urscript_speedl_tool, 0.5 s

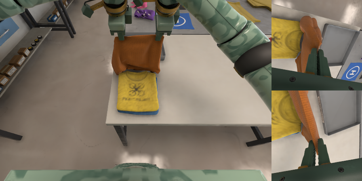R 89 267 442, 0 93 36, 0 -36 93, 8. L -57 267 442, 0 94 35, -1 -35 94, 3. Base. Head 0 56. Camera 511, 0 83 56, 100 0 0

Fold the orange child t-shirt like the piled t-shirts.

speedl(in_tool([-0.001, -0.063, -0.009, -0.06, 0.01, -0.01]), a=5) # right
rq_move(237) # right
speedl(in_tool([0.001, -0.063, -0.009, -0.06, 0.00, -0.01]), a=5) # left
rq_move(251) # left
set_base([0.000, 0.000, 0.000])
set_head([0.00, 0.00])
